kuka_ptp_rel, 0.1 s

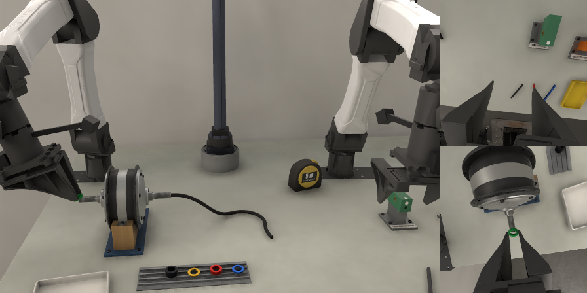R joints -14 4 113 69 73 71, 321 -274 90, -2 30 -95, 100 7 0, 20. L joints 0 25 77 79 88 -1, 397 296 111, -1 -3 -100, 2 100 -3, 75. Camera 1006 -24 438, -93 2 -36, 3 100 0

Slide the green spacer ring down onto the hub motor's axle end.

R: PTP_REL {A1 0.00, A2 0.02, A3 0.42, A4 -0.41, A5 -0.12, A6 -0.02}
R: GRIP(19.3)
